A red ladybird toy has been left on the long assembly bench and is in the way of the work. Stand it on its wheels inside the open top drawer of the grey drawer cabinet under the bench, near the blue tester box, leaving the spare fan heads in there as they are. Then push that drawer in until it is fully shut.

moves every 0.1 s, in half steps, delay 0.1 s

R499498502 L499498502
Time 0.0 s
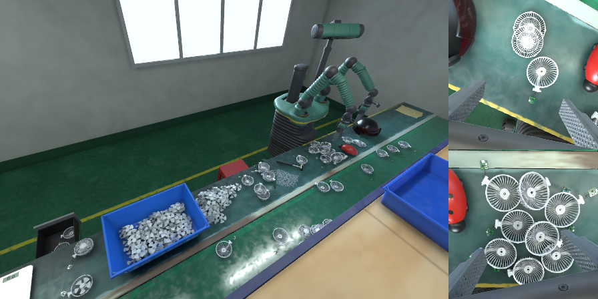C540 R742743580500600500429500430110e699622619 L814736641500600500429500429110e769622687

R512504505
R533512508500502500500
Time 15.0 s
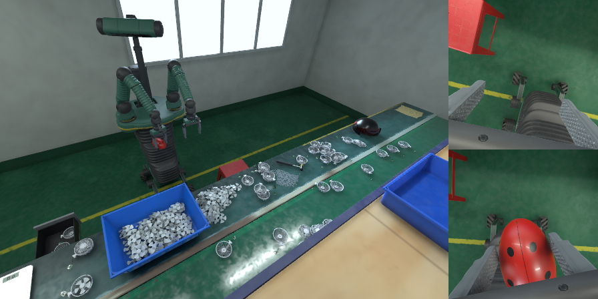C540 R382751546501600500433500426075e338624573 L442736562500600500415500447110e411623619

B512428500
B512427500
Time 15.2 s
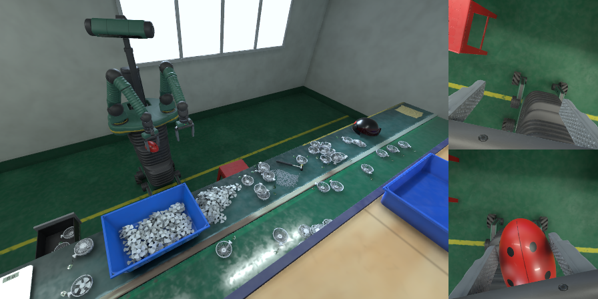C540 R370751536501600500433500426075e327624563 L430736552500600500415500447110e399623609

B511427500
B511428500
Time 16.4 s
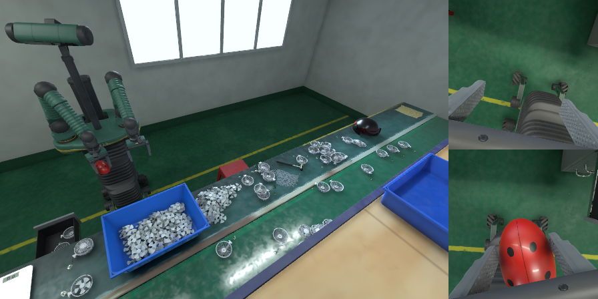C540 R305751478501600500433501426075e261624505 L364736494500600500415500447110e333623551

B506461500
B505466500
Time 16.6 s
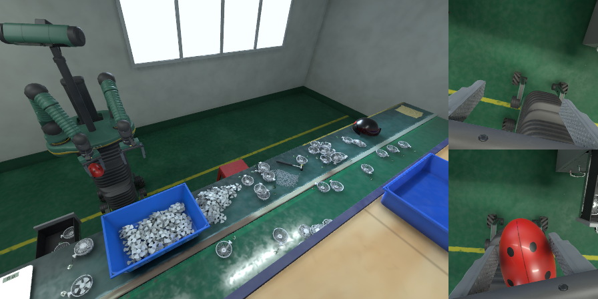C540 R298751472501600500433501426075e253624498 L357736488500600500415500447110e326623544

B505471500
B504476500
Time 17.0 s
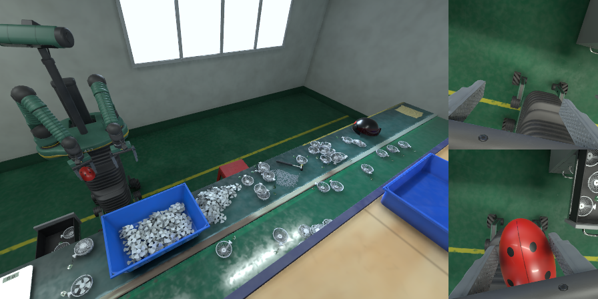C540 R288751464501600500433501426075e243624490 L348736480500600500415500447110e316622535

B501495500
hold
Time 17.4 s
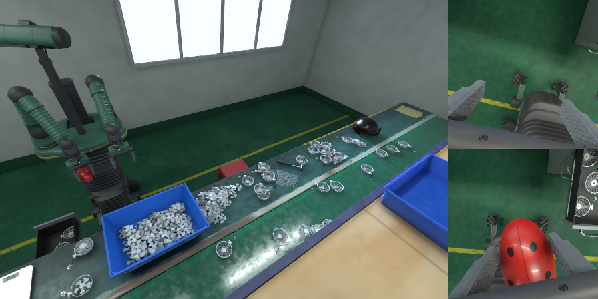C540 R287751463501600500433500426075e241624488 L347736479500600500415500447110e313623533

hold
hold
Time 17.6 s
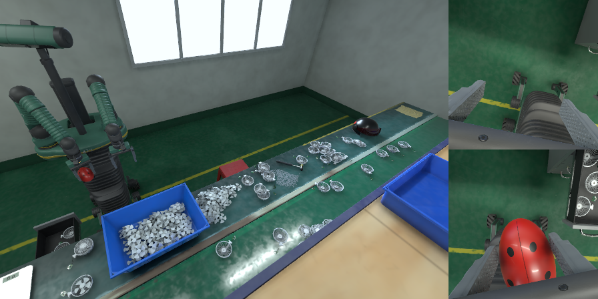C540 R288751463500600500433500426075e241624488 L347736479500600500415500447110e313623533

R484510488500482500500
R467526474500462500500
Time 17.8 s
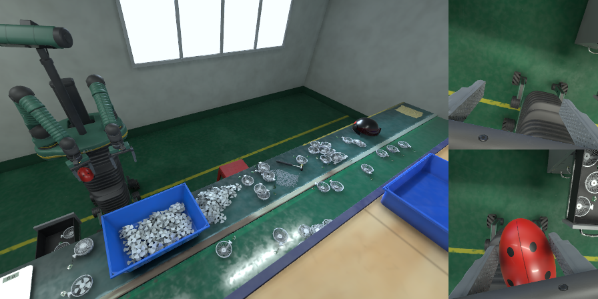C540 R287751462501600500434500425075e241624488 L347736479500600500415500447110e313623533

R448544457500440500500
R432556444500422500500
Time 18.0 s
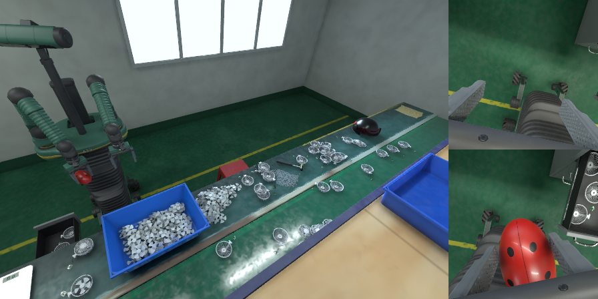C540 R283755459501600500448500414075e241625485 L347736479500600500415500447110e313623533

R422564437499410502500
R419566435499406502500
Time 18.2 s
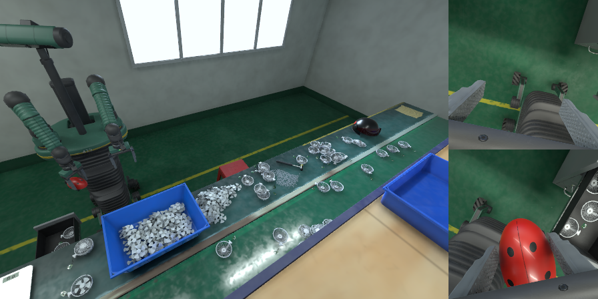C540 R276762452501600500477501403075e240627478 L347736479500600500415500447110e313623533

R419568435499404502500
R419568432499404502500
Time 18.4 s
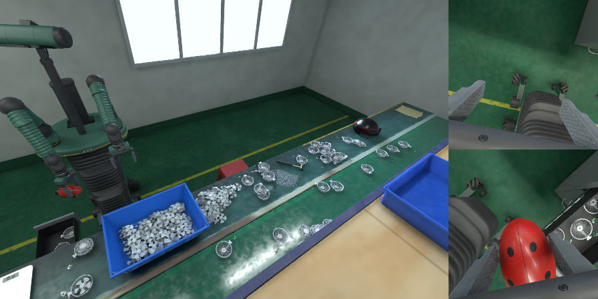C540 R267769445500600501511501401075e238631470 L347736479500600500415500447110e313622533

R419568432499404502500
R419568432497404500500
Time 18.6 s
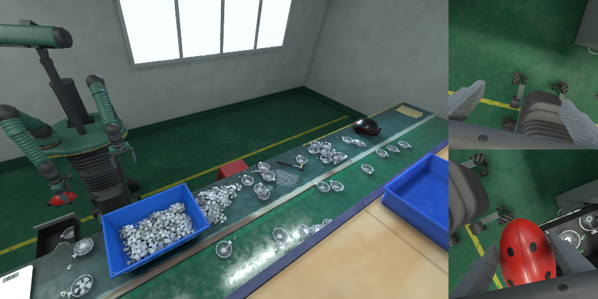C540 R259777438500600501545501411075e235636460 L347736479500600500415500447110e313622533

R419568432497404500500
R419568432496404502500
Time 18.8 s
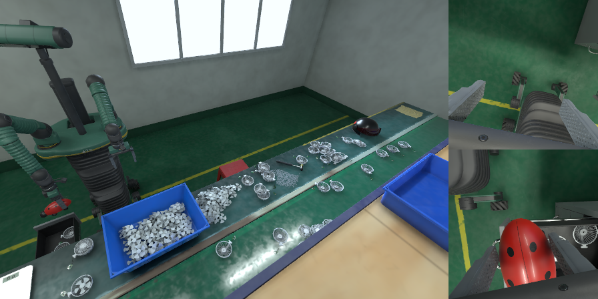C540 R251785431500600501573500432075e229642451 L347736479500600500415500447110e313622533

R419570432496404502500
R422570434496404502500
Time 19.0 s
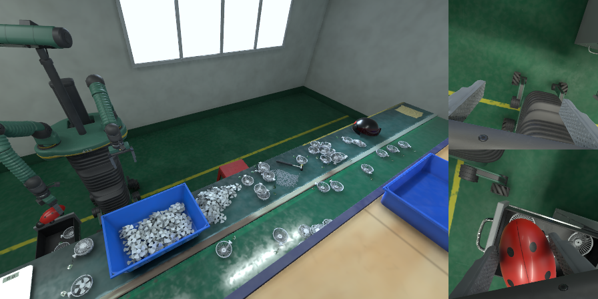C540 R242792424500600500592500461075e222649444 L347736479500600500415500447110e313622533

R431572445496410502500
R442574457496424502500
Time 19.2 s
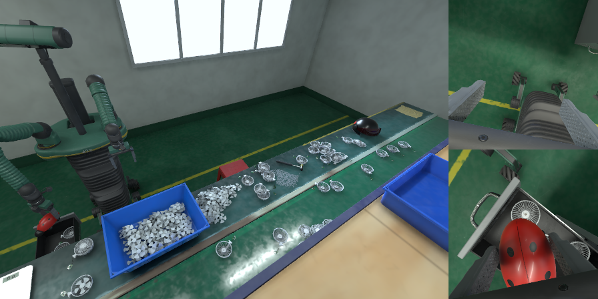C540 R234800417500600500600500495075e214657438 L347736479500600500415500447110e313622533

R451574471496454502500
R462574480
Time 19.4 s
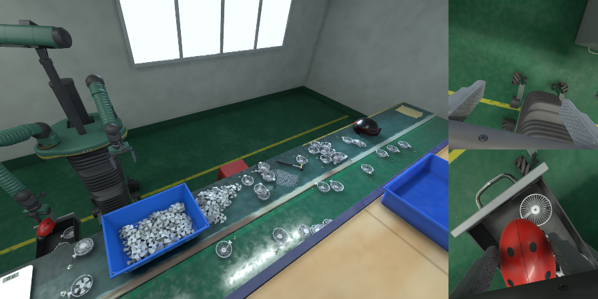C540 R229809413500600499598500520075e207666435 L347736479500600500415500447110e313622533

R470576489
R474578496499500502500
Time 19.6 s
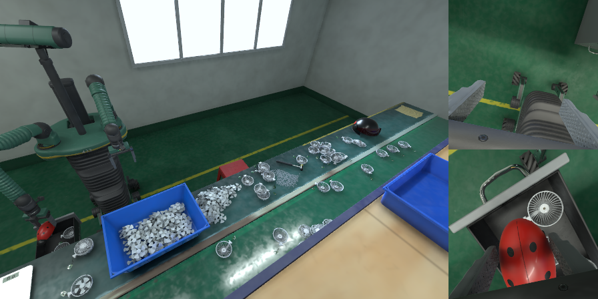C540 R225817412500600499597500523075e206673432 L347736479500600500415500447110e313622533

R476578500
R480576501
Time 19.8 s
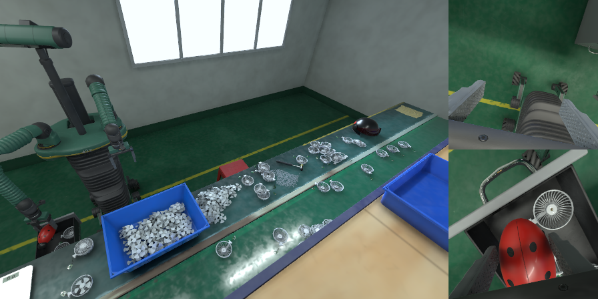C540 R222826412500600499597500523075e205681431 L347736479500600500415500447110e313622533

R485562502
R487544502
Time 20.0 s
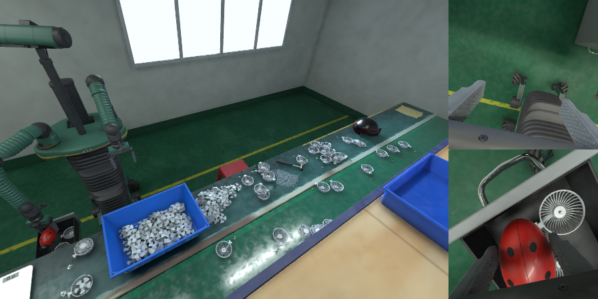C540 R220835412500600499597500523075e206689430 L347736479500600500415500447110e313622533

R493522502
hold
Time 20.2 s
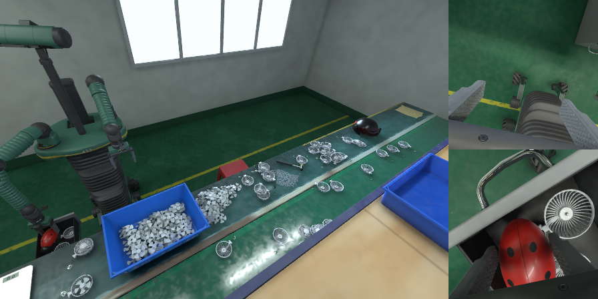C540 R219839412500600499597500523075e206695430 L347736479500600500415500447110e313622533

hold
R500494500
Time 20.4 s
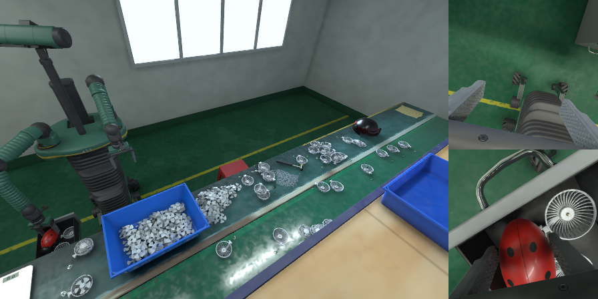C540 R219840412500600499597501523075e207696430 L347736479500600500415500447110e313622533

hold
R499496502498500499500
R489504506
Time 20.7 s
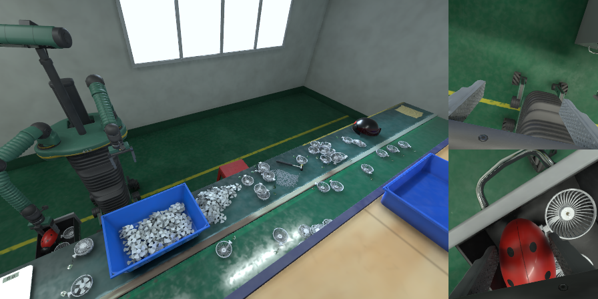C540 R219839412500600499597501523075e206696430 L347736479500600500415500447110e313622533

R482512508498502499500
R486518507
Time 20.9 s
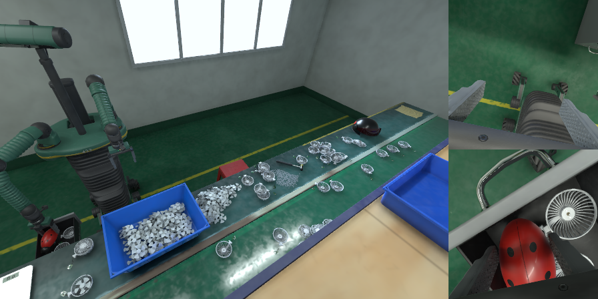C540 R218840412500600498597500523075e206696430 L347736479500600500415500447110e313622533

R493524505
R499528502
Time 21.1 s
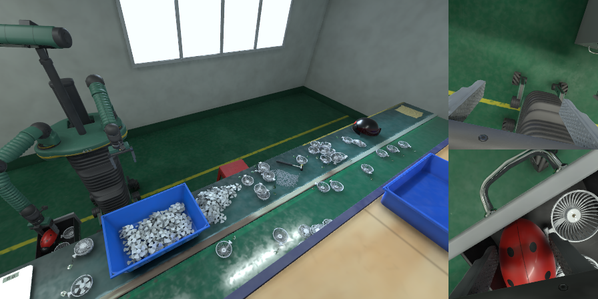C540 R216842413501600498598500522075e206698430 L347736479500600500415500447110e313622533

R500528500
R500524500
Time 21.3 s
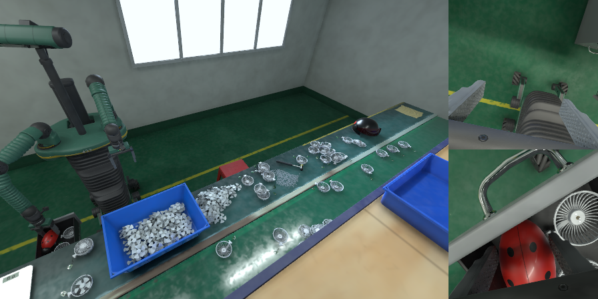C540 R216846413501600498598500522075e205701430 L347736479500600500415500447110e313622533

R502518501
R502512501
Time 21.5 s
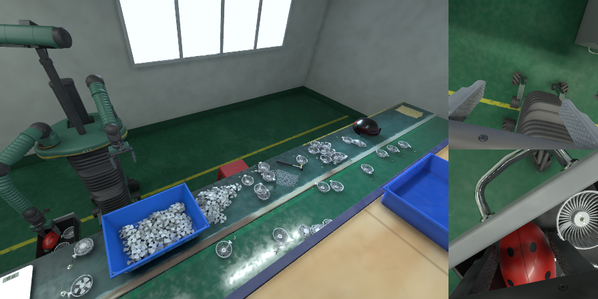C540 R216849413501600498598500522075e205705430 L347736479500600500415500447110e313622533

R500506500499500502510
R500500503499500502504
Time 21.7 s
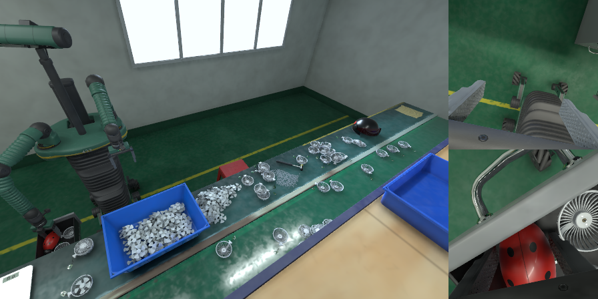C540 R216851413501600498598500522075e205707431 L347736479500600500415500447110e313622533

hold
hold
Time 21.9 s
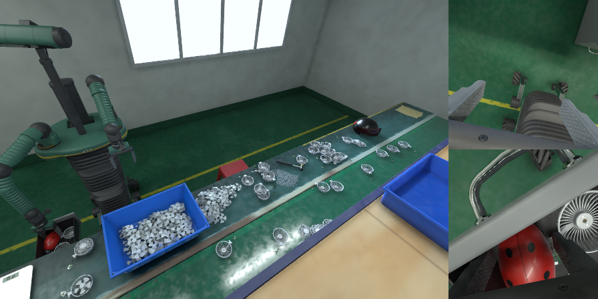C540 R216851413500600498598501522079e206707431 L347736479500600500415500447110e313622533

hold
hold
hold
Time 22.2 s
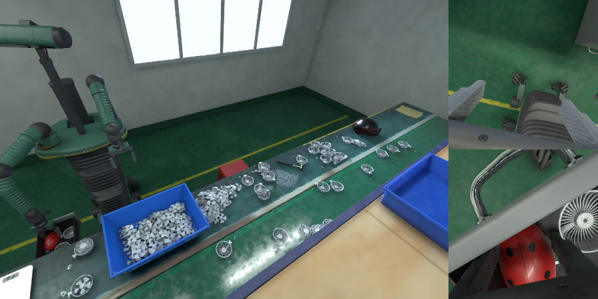C540 R216851413500600498598501522079e206707431 L347736479500600500415500447110e313622533

hold
hold
R503496503
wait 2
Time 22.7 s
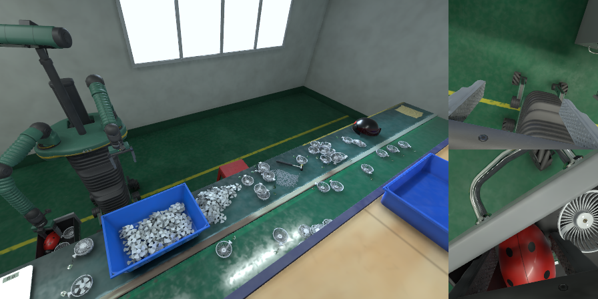C540 R216851413500600498598501522079e206707431 L347736479500600500415500447110e313622533

hold
R502476504
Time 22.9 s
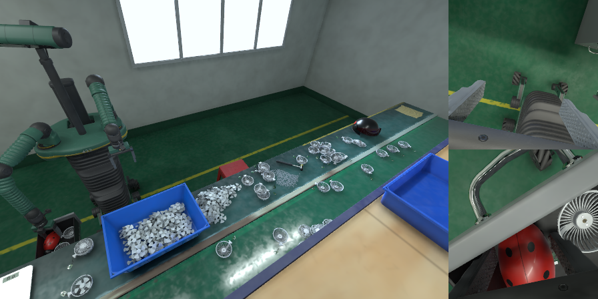C540 R216851413500600498598501522079e207707431 L347736479500600500415500447110e313622533

R503452505500500500493
R509426505
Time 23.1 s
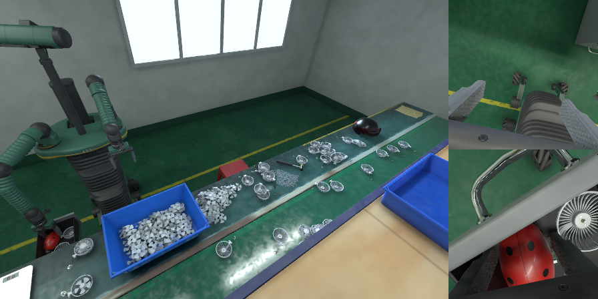C540 R216849413500600498598501522079e207705430 L347736479500600500415500447110e313622533

R511410509500500500460
R514396517500500500464
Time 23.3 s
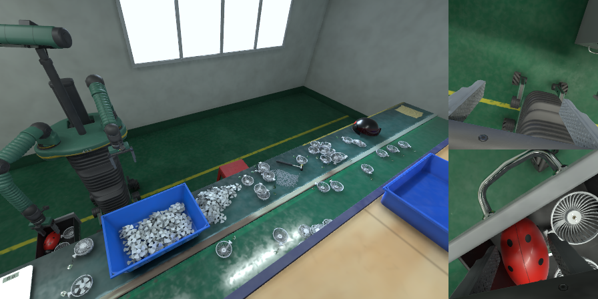C540 R217840413500600497598501522065e210698429 L347736479500600500415500447110e313622533

R512398532501500498461
R506430551500498497500e593434518
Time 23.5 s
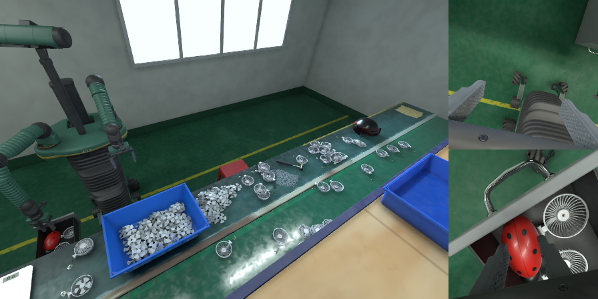C540 R218832414500600497598500522043e214687430 L347736479500600500415500447110e313622533

R498466560495496496500e633476524
R494480556491494495500e621506526
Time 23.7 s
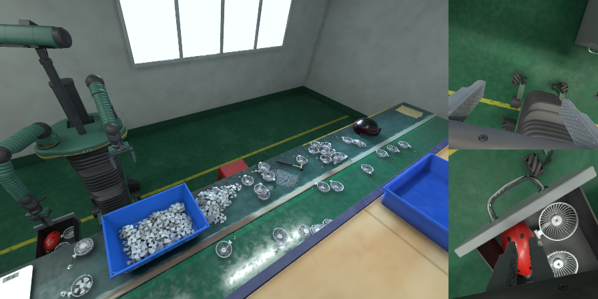C540 R219824421502600496597499523019e223679431 L347736479500600500415500447110e313622533

R489486562490494494488
R483496583488492492500
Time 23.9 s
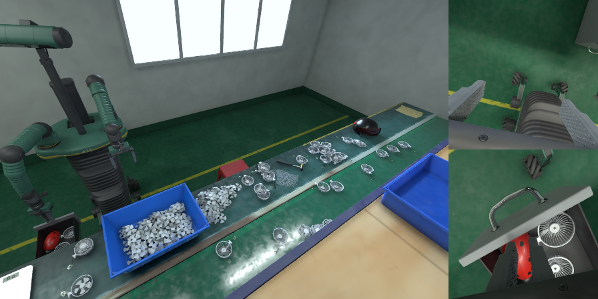C540 R218822426504600493597498525012e236679434 L347736479500600500415500447110e313622533

R482514585485492492495
R492546557488494495500
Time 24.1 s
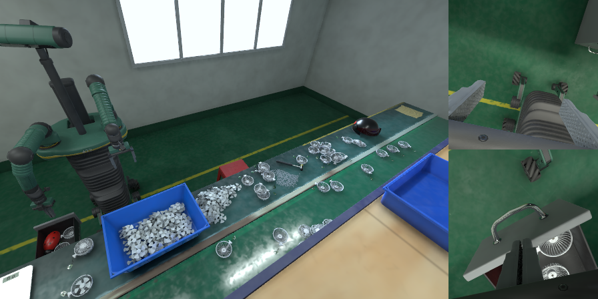C540 R216822436507599489596496528000e244683436 L347736479500600500415500447110e313622533

R507562522
R519550490
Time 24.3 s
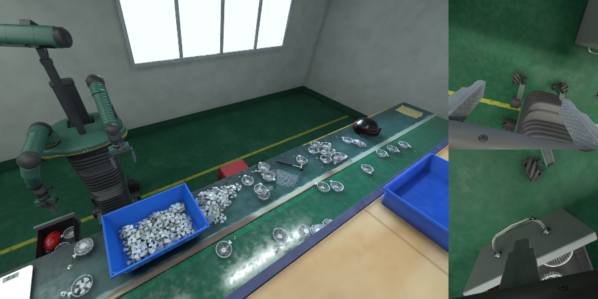C540 R216828441509599485595496530000e248692437 L347736479500600500415500447110e313622533

R524526470498500499500
R529508461e498492499
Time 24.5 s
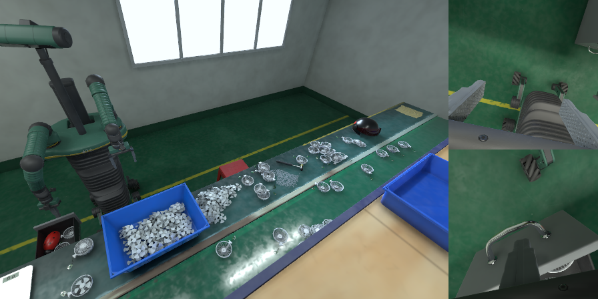C540 R218833438509598485595495530000e249698438 L347736479500600500415500447110e313622533

R532500451494500498500e493488496
R548500427487500491500e498492499
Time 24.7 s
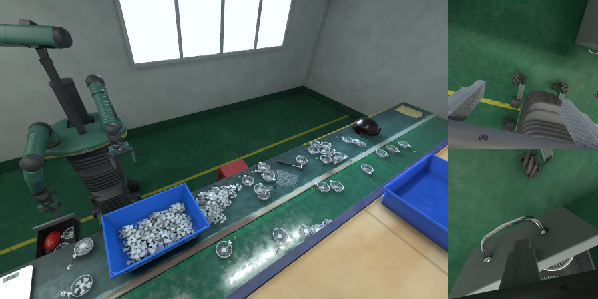C540 R221834435509598485595496530000e249697438 L347736479500600500415500447110e313622533

R555500413481500489500e502504501
R562500405479500487500
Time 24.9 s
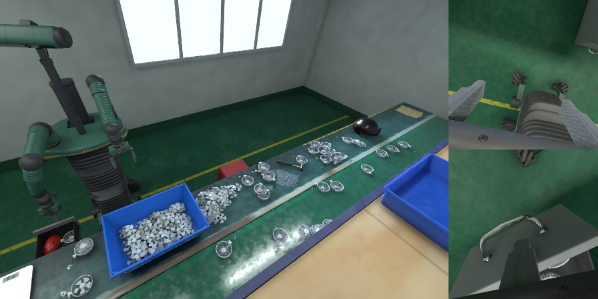C540 R226834427513597480595494530000e248697438 L347736479500600500415500447110e313623533

R562498405479500487500
R562498405479498487500
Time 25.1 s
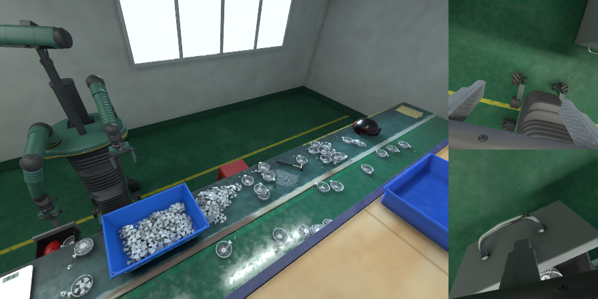C540 R232835417517595473595492531000e249697438 L347736479500600500415500447110e313623533

R559498405478498486500
R559498405478500486500e491522498
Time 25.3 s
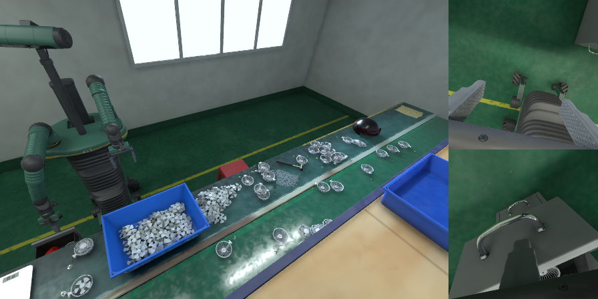C540 R236835409520593468594491532000e249698438 L347736479500600500415500447110e313623534

R559496408479500487500
R559496408479500487500
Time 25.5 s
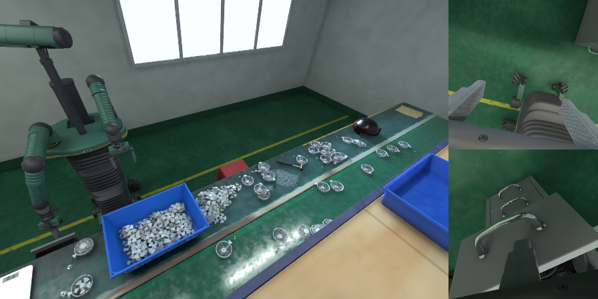C540 R244835397525588459594488533000e249701438 L347736479500600500415500447110e313623533

R554496417481500489500
R545496430485500490500
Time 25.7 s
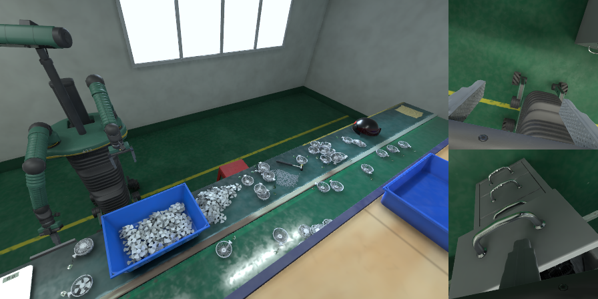C540 R248835389528584454593487534000e248704438 L347736479500600500415500447110e313622533

R537496442488500492500
R531496450490500494500
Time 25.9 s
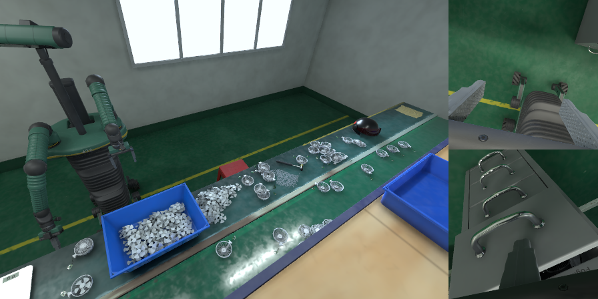C540 R254835380532580449593485534000e248707438 L347736479500600500415500447110e313622533

R526496459491500495500
R517496472
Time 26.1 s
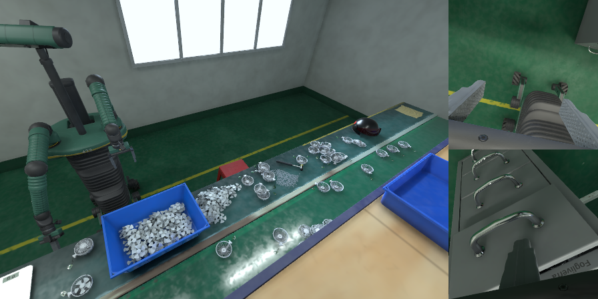C540 R258835375533578447592484535000e247709439 L347736479500600500415500447110e313622533

R508496488
R503496497
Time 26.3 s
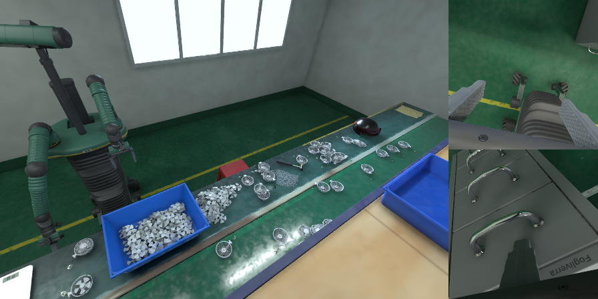C540 R259835372534577446592484535000e247711439 L347736479500600500415500447110e313622533

hold
hold
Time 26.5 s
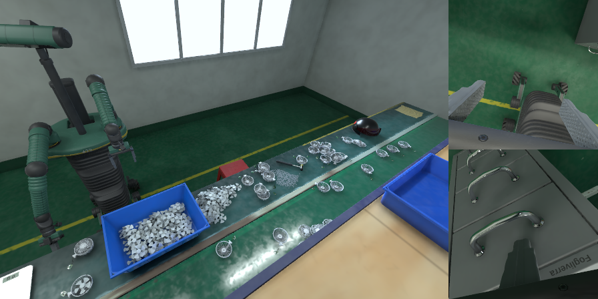C540 R259835372534577446592484535000e247711439 L347736479500600500415500447110e313622533

R490484518502500501500e501480496
R477470538503500503540e505458494
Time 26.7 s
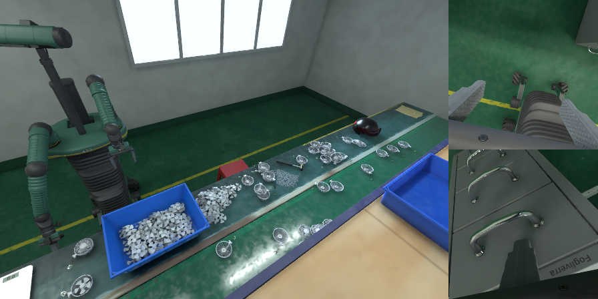C540 R259835372534577446592484535000e247711439 L347736479500600500415500447110e313622533

R464460559507500504540
R459454568509500505540
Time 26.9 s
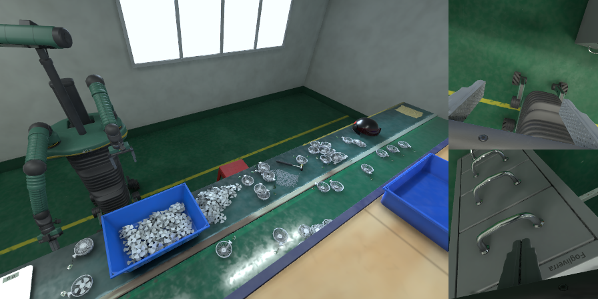C540 R256832377533578447593485535008e247706438 L347736478500600500415500447110e313622533

R458454569509500505540
R460458564509500505540
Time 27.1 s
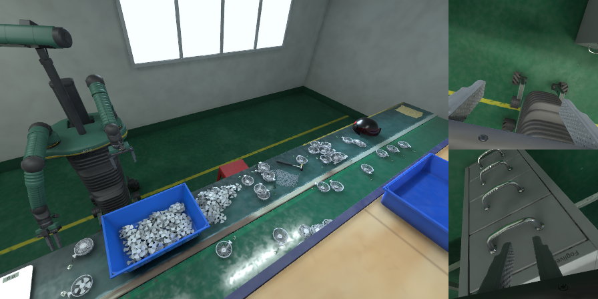C540 R252827384531581450593485534037e249700438 L347736479500600500415500447110e313622533

R468466552507500504540
R478476537505500504540
